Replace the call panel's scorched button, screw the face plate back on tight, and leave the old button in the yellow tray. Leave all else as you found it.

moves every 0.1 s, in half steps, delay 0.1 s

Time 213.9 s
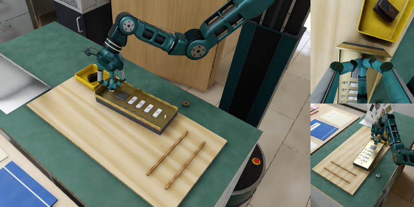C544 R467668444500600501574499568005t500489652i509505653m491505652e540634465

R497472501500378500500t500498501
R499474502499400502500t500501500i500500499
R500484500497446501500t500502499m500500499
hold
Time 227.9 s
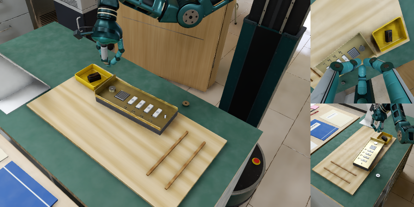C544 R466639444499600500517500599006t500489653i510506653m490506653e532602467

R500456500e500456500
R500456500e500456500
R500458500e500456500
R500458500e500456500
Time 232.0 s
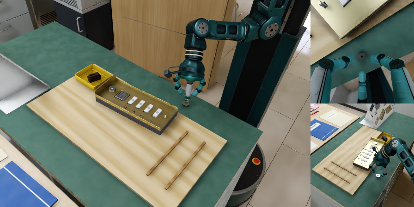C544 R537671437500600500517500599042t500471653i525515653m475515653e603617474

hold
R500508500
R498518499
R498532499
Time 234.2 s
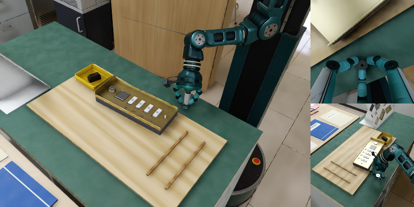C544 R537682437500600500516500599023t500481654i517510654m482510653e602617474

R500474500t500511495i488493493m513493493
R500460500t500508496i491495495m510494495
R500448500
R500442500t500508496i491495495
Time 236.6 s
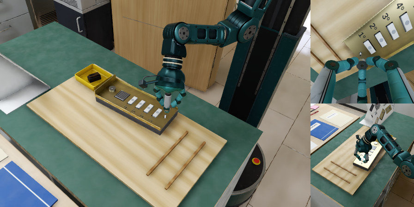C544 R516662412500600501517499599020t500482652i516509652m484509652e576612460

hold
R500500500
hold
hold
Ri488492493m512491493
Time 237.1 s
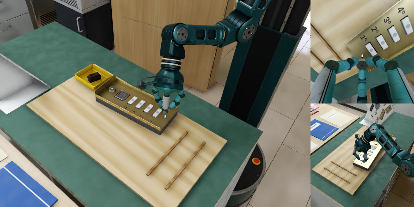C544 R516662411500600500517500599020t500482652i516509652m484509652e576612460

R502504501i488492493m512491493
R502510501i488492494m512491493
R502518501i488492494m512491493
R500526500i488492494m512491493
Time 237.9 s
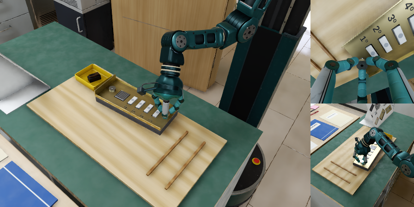C544 R516669411500600500517500599020t500482652i516509652m484509652e577613460

R500514500i488492494m512491494
R500510500i488492494m512491494
R500506500i488491493m512491493
Ri488491493m512491493
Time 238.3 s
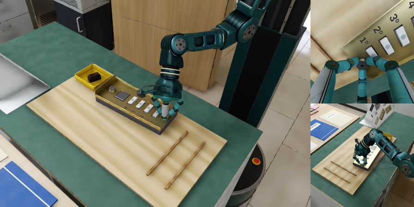C544 R516671411500600500517500599020t500482652i516509652m484509652e577612460

Ri488491493m512491493
Ri488491494m512491494
Ri488491494m512491494
R500500500i488491493m512491493
Ri488491493m512491493
Ri488491493m512491493
Ri488491493m512491493
R500500500i488491494m512490493
Ri488491494m512490493
Ri488491493m512490493
Ri488491493m512490493
Rt500508497i492494496m508493496
Rt500502499i498498499m503498499
Rt500499500i501500500m499500500
Rt500499500i501501500m499501500
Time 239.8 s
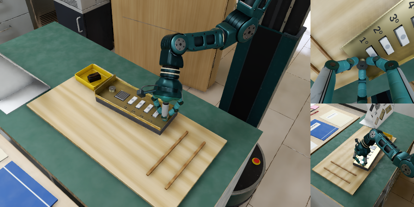C544 R516671411500600500517500599024t500480653i518510652m482510653e577612460

Rt500498500i501501500m499501500
Rt500498500i502501500m498501500
Rt500497500i503502500m497502500
hold
Rm499501500
Rt500499500
R500498500
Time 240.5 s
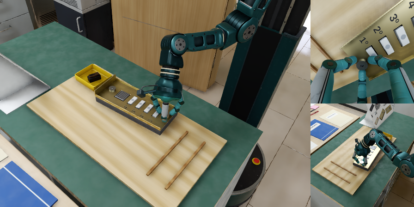C544 R516671411500600500517500599031t500476653i521512652m479512653e577612460

R500494500
R502488501
R502474501
R502466501
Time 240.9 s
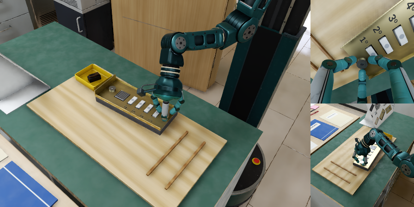C544 R516668412500600500517500599031t500476653i521512652m479512653e577613460

R500468500
R500480500
R500490500
hold
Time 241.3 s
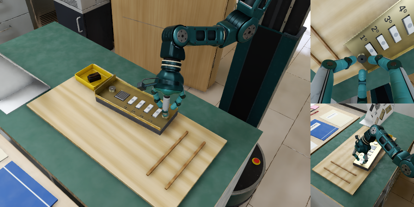C544 R516664412500600500517500599031t500476653i521512652m479512653e577613460

hold
R500500500500498500500t500501500
R500500500500486500500t500507500i495497500m506497500
R500500500500470500500t500512500i490494500m510494500
R498500499500462500500t500508500i490494500m510494500
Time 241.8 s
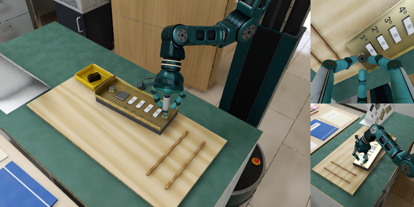C544 R516664412500600500510500599025t500480653i519511653m482511653e575612460

R498500499500462500500t500504498i495497498m505497498
R500500500500462500500t500503500i498499500m502499500
R500500500498464499500t500502499i497499499m503498499
R500498500500476500500t500506498i493496497m508496497
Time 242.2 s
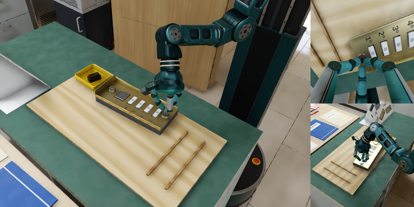C544 R516664412499600500483500599009t500488652i511507652m489506652e571610459

Rt500501500i499499500m501499500
Rt500502500i498499499m502499499
Rt500498501i502501501m497501501
R500504500500494500500i501501501m498501501
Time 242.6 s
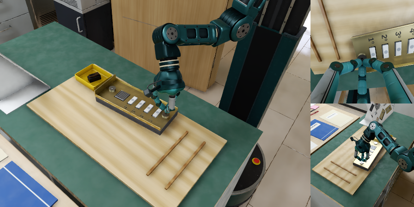C544 R516663412499600500476500597002t500490652i508505651m492505651e571610458

R498522499501456498500
R498538499501430498500
R498538499498486499500
R500528500500568500500
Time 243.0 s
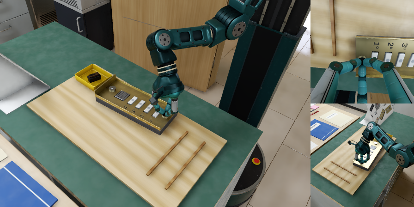C544 R515668411500600500452500588003t500490651i508505651m491505651e566608456

R503526502501616498500
R505526503501626498500t500501500i498499499m502499499
R504526501501624498500t500504498i493496496m507496496
R504524501501616498500t500508496i489493493m511494493
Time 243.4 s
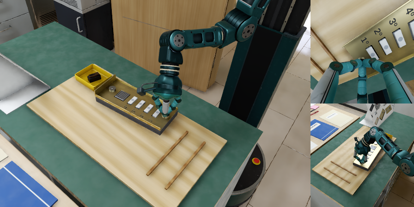C544 R515668411500600500532500595000t500492650i507504650m493504650e578613460

R503508502501550498500
R505488503501464498500m509495495
R503476502501404498500
R498470499497380501500
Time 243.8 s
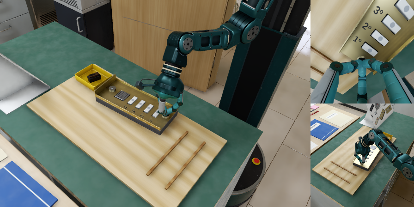C544 R516666412501600501526499597000t500492650i506504650m494504650e578613460

R498490499498374499500
R498518499500372500500
R499534497498426499500
R499532497498522499500
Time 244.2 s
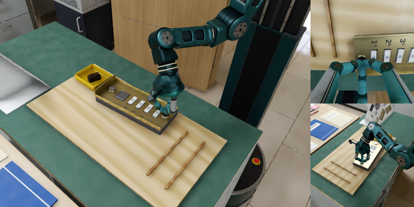C544 R516668411500600500450500587000t500493650i506504650m494504650e566608456

R502522501500596500500
R502522504501624498500t500505498i491495495
R503522502501626498500
R502522501501620498500
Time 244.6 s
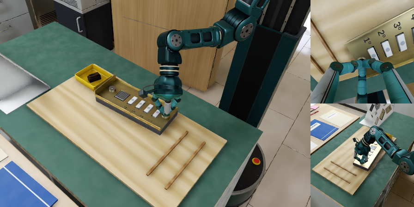C544 R515668411500600500522500598000t500493649i506504649m494504649e576612460

R503516499500590500500
R503498499500508500500
R503480499501430498500
R498472499500388500500
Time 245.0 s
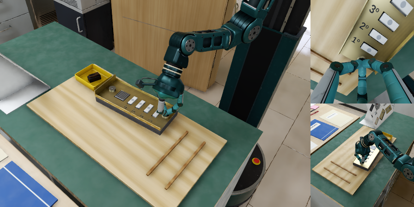C544 R516667412501600501535499594000t500492650i506504650m494504650e579613461

R496476499500376500500
R500504500500372500500
R500528500498388499500
R501536498498474499500
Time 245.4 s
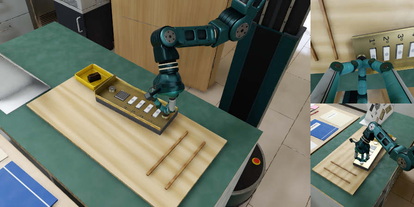C544 R516668412500600501453499588000t500492650i506504650m494504650e567608456

R498526499498564499500
R502522501500616500500t500504498i492495495m508495495
R502522501501628498500t500500501i497498499m503498499
R502522501501624498500
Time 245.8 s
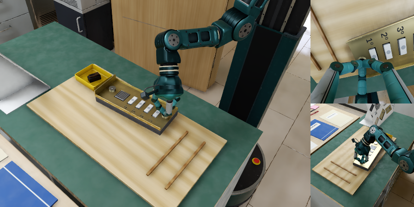C544 R516668411500600500512500599000t500493649i506504650m494504650e575612460

R502520501501614498500
R502508501500550500500
R502490501500464500500t500501500i496498498m504498498
R501476498500404500500t500502499i494497497m505497497
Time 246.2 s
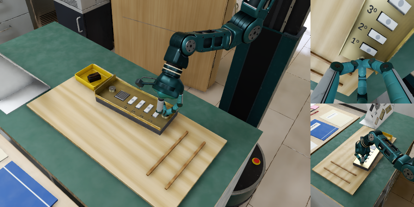C544 R516668412501600500544499590000t500492651i507504651m493504650e580614461

R497470498499380502500t500497502i503502502m497502502
R498488499500374500500
R498518499500372500500
R499534497498426499500
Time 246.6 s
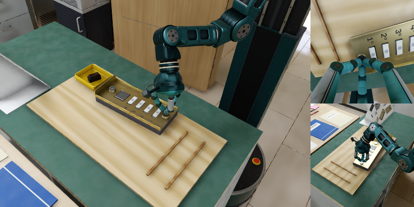C544 R516666412499600501460499592005t500489652i509505652m491505652e568609457

R499532497498522499500
R499526502501598498500
R501526503501626498500
R503526502501626498500t500497501
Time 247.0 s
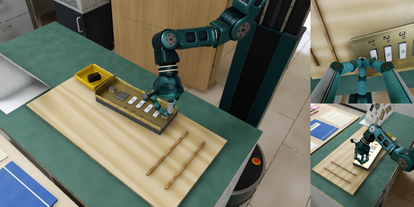C544 R515668411500600500501500600003t500491651i509505651m491505651e573611459

R503526502501620498500t500496502i502501502m499501502
R503518499500588500500
R503502499500508500500m498501502
R503484499501430498500t500495502i503502502m498501502
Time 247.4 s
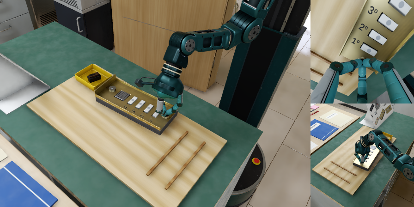C544 R516668412500600500551500586004t500489652i509505652m491505652e580614461

R500476500500388500500t500496502
R497478498499376502500t500500501i501500500
R498504499499374502500t500502499m500500499
R498528499498390499500i499499499
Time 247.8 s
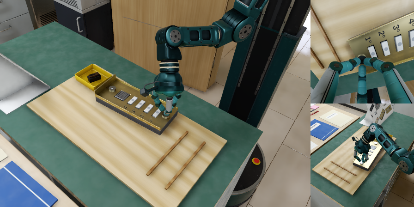C544 R516666411499600501471499596008t500487654i511506653m490506653e570610458

R500536500498472499500
R498528499498564499500
R503526502501616498500t500499501
R503524502501628498500
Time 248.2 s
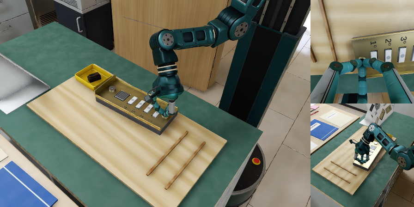C544 R515668411500600499489501599003t500490651i508505651m491505651e572610459

R504524501501624498500t500498502i502501502m499501502
R504524501501616498500t500497502
R504510501501550498500t500496503m498501503
R504492501501464498500i503502503m497502503
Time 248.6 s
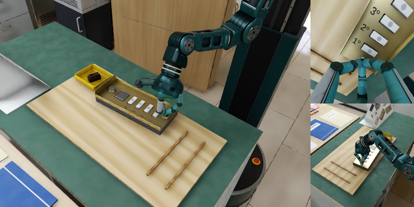C544 R516668411500600500554500584002t500491652i508505651m492505652e581614461

R503478499501404498500t500496503
R497470498499380502500i501501501m498501501
R497474498497400501500t500501499i499500499m500500499
R500486500497448501500
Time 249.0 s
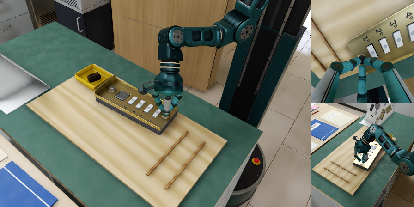C544 R516664411500600500487500599008t500487654i511506654m489506654e572611459

hold
R500498500500498500500
hold
R498500499m501500500
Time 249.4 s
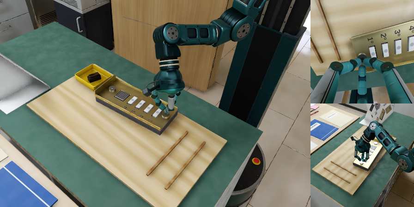C544 R516663411500600500480500598007t500488653i510506653m490506653e571610458

R500514500500474500500
R500534500500428500500
R498542499500444500500
R498534499500524500500
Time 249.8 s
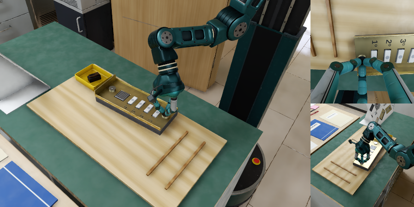C544 R516668411500600500451500587005t500489652i509505652m491505652e566608456

R501526503500596500500
R503526502501624498500
R503526502501626498500m498501501
R504526501501620498500
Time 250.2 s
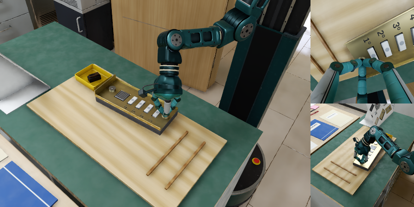C544 R515668411500600500522500597003t500490651i509505651m492505651e576612460

R503520499501588498500t500497502i502501502m497502502
R504502501501506498500
R504484501501430498500t500496502i503502502m496502502
R500476500500388500500t500496502m497502502
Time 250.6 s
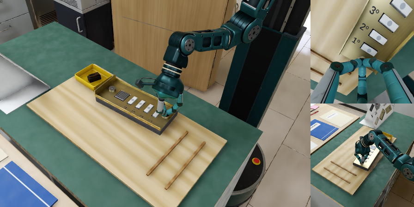C544 R516667412501600501535499594007t500488653i510506653m490506653e579613461

R497478498500376500500t500499500i501500500m499500500
R500504500498374499500t500501499i499499499m501499499
R501528498498390499500
R501536498498472499500
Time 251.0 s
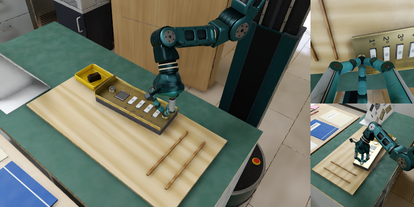C544 R516668412500600500453500589007t500488652i510506653m490506652e567608456

R499528497500564500500
R502526504501616498500
R503524502501628498500t500498502m499501502
R503524502501624498500i502501502
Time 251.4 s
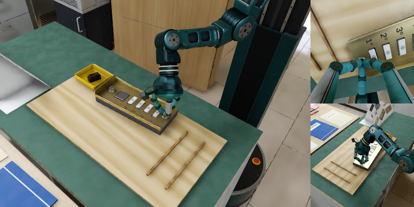C544 R515668411500600500512500599003t500490651i509505651m491505651e575612459

R504524501501614498500t500497502
R504510501500550500500t500496503
R504492501501464498500i502501503m497502503
R503480499501404498500t500496503
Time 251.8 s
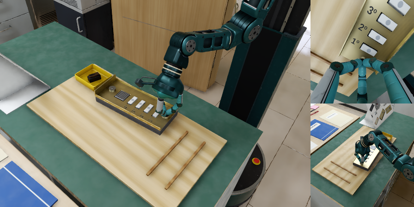C544 R516668412500600501544499590005t500489653i510506653m491505653e580614461

R497474498498380499500i501501501m498501501
R498488499497374501500t500501499i499500499m500500499
R498518499497372501500
R501534498498426499500m501499499
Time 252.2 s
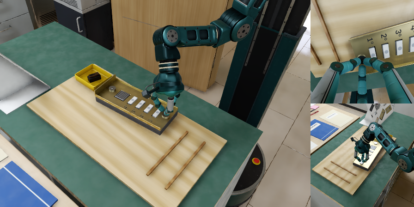C544 R516667412499600500460499592007t500488653i510506653m490506653e568609457

R499532497498522499500i500500499
R500526500501596498500
R501526503503626499500
R503526502501626498500
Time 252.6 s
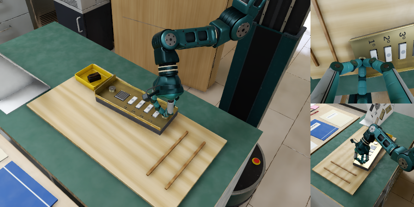C544 R515668411500600500501500600003t500491651i509505651m492505651e573611459

R503526502501620498500i502501502m498501502
R502518501501590498500t500497502
R503502502503508499500t500496502m497502502
R503484502502430501500
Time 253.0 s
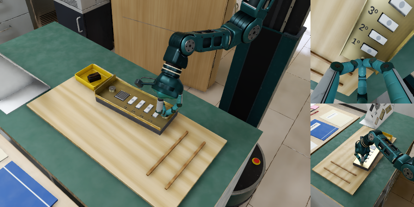C544 R516668412501600500551499586003t500490652i509505652m492505652e580614461

R500476500500388500500t500496502i502501502m497502502
R497476498497376501500t500499500i501500500m499500500
R498504499498374499500t500501499i499500499m501500499
R498530499498390499500t500502499
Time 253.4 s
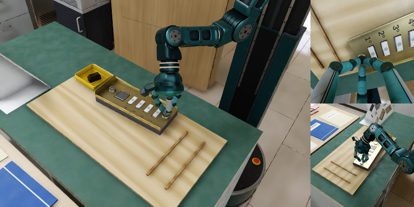C544 R516666412500600501470499596008t500487653i510506653m489506653e570610458

R499536497498472499500
R499526497500564500500
R503526502501616498500
R503524502501628498500
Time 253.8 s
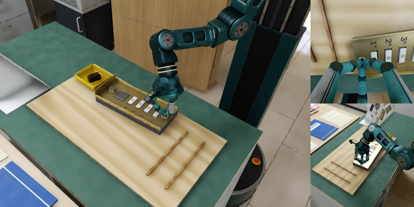C544 R515668411500600500489500599003t500490651i508505651m491505651e572610458

R503524502501624498500t500497502i502501502m499501502
R503524502501616498500m498501502
R504510501500550500500i503502502
R504492501500464500500t500496503m497502503
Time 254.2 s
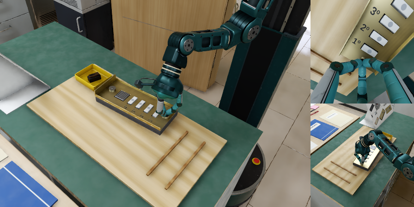C544 R515668411500600500554500584003t500490652i508505652m492505652e581614461

R503478499501404498500i504502502
R497472498500380500500i501501501m498501501
R497490498499374502500t500501499i499500500m501500499
R498520499497372501500
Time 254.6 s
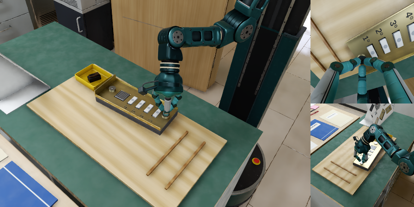C544 R516665411500600501481499598009t500487654i511506653m489506654e571610458

R500534500498426499500
R498532499498522499500
R502526501501598498500
R503526502501626498500
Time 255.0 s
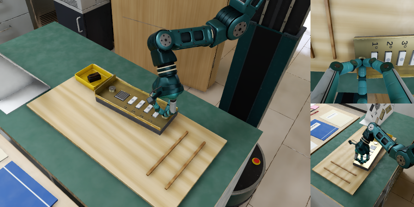C544 R515668411500600500479500598003t500490652i509505652m491505652e570610458

R503526502501626498500
R504526501501620498500
R503518499500588500500i502501501
R503502499500508500500t500497502m498501502
